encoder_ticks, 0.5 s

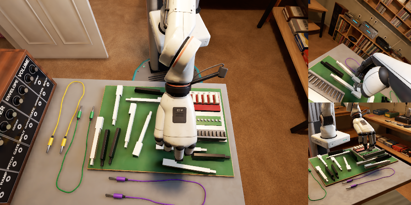R joints 15 22 89 -6 35 -13, 748 -160 984, 2 0 -100, 97 -22 2, 19, tips 21 46 176, 34 86 178, 9 87 178, -14 57 94, -30 55 85. Torso joints 455. Camera 894 -259 1545, -47 7 -88, 20 98 -3
2222,2303,3061,1978,2450,1895,19,21,46,176,34,86,178,9,87,178,-14,57,94,-30,55,85,455

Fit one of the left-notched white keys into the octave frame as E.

2223,2334,3101,2008,2364,1909,19,21,46,177,34,87,178,9,87,178,-14,57,94,-29,55,84,455
